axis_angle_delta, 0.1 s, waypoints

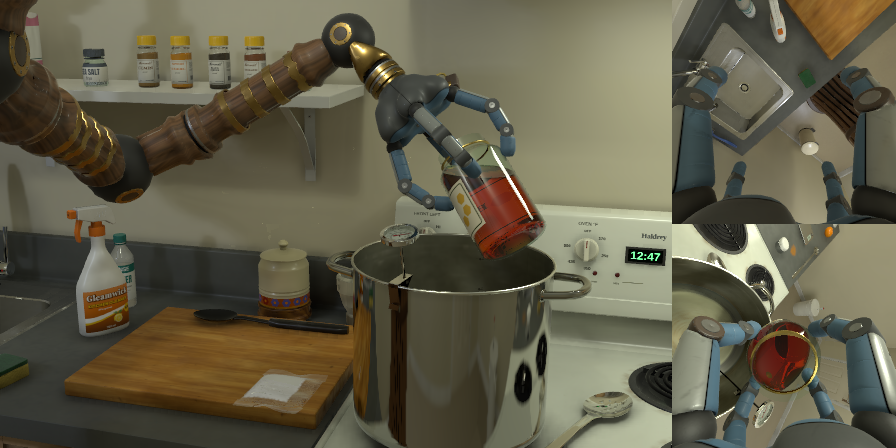R 513 -733 417, -23 -73 -65, -93 -3 36, 91, tips 0 -57 179, 58 1 179, 1 53 178, -54 0 178. L 589 196 545, 0 0 -100, 0 -100 0, 195, tips 0 110 179, 110 0 179, 0 -110 179, -110 0 179. Camera -671 -892 651, 92 29 -25, 29 -96 -1

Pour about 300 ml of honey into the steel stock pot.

right position: 0.1 0.4 -0.2; rotation: -0.79 0.61 0.07 7.5; gripper: 7.6; thumb: 0.0 2.8 -0.9; index: -3.4 -0.1 -1.2; middle: -0.1 -3.2 -1.2; ring: 3.5 0.0 -1.3
left position: -0.1 0.2 0.0; rotation: -0.96 -0.29 0.05 0.1
